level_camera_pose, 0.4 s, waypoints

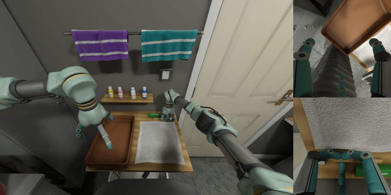R 158 598 533, 0 100 0, -86 0 51, 8, tips 0 -11 131, 5 1 132, -18 10 132. L -198 367 258, 1 100 0, 28 0 96, 142, tips 0 82 147, 71 -41 147, -71 -41 147. Base. Head 0 35. Camera 597, 0 58 82, 100 0 0
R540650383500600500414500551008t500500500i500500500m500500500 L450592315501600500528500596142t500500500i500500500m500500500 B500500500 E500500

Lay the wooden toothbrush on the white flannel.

R540644383500600500414500551000t500502499i495499497m504498498 E499500
